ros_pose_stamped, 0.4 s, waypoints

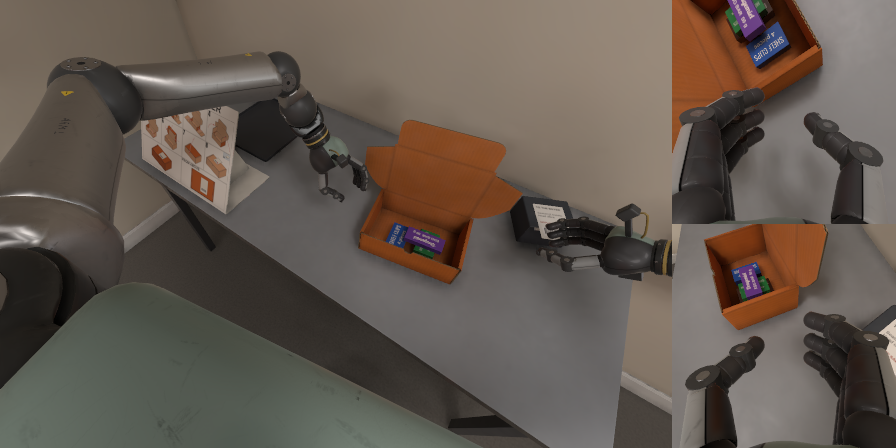R 595 -254 173, 26 74 -61, 94 -34 -1, 40, tips 0 -29 145, 23 28 147, 0 28 147, -23 28 147. L 590 203 142, 2 -52 -86, -78 53 -33, 40, tips 0 30 145, 23 -28 147, 0 -28 146, -23 -28 147. Base. Head 24 54. Camera 122 29 690, 53 24 -81, 41 -91 0
right_pose: {position: {x: 0.5948, y: -0.2538, z: 0.1727}, orientation: {x: -0.737, y: -0.514, z: -0.357, w: 0.256}}
right_gripper: {position: 0.0396}
right_thumb: {thumb_x: 0.0000, thumb_y: -0.0294, thumb_z: 0.1449}
right_index: {index_x: 0.0230, index_y: 0.0279, index_z: 0.1466}
right_middle: {middle_x: 0.0000, middle_y: 0.0279, middle_z: 0.1467}
right_ring: {ring_x: -0.0230, ring_y: 0.0278, ring_z: 0.1469}
left_pose: {position: {x: 0.5903, y: 0.2031, z: 0.1424}, orientation: {x: 0.420, y: -0.867, z: 0.245, w: 0.110}}
left_gripper: {position: 0.0399}
left_thumb: {thumb_x: 0.0000, thumb_y: 0.0298, thumb_z: 0.1448}
left_index: {index_x: 0.0230, index_y: -0.0279, index_z: 0.1467}
left_middle: {middle_x: 0.0000, middle_y: -0.0278, middle_z: 0.1464}
left_ring: {ring_x: -0.0230, ring_y: -0.0278, ring_z: 0.1467}
base: {forward: 0.0000, left: 0.0000, turn_left: 0.000}
head: {pan: 0.420, tilt: 0.949}

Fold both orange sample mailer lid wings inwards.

right_pose: {position: {x: 0.6321, y: -0.2392, z: 0.1703}, orientation: {x: -0.723, y: -0.525, z: -0.363, w: 0.265}}
right_gripper: {position: 0.0400}
right_thumb: {thumb_x: 0.0000, thumb_y: -0.0300, thumb_z: 0.1448}
right_index: {index_x: 0.0230, index_y: 0.0279, index_z: 0.1471}
right_middle: {middle_x: 0.0000, middle_y: 0.0278, middle_z: 0.1468}
right_ring: {ring_x: -0.0230, ring_y: 0.0277, ring_z: 0.1469}
left_pose: {position: {x: 0.6174, y: 0.2246, z: 0.1534}, orientation: {x: 0.565, y: -0.738, z: 0.313, w: 0.195}}
left_gripper: {position: 0.0403}
left_thumb: {thumb_x: 0.0000, thumb_y: 0.0305, thumb_z: 0.1452}
left_index: {index_x: 0.0230, index_y: -0.0276, index_z: 0.1469}
left_middle: {middle_x: 0.0000, middle_y: -0.0279, middle_z: 0.1464}
left_ring: {ring_x: -0.0230, ring_y: -0.0279, ring_z: 0.1466}
base: {forward: 0.0000, left: -0.0001, turn_left: 0.000}
head: {pan: 0.418, tilt: 0.950}
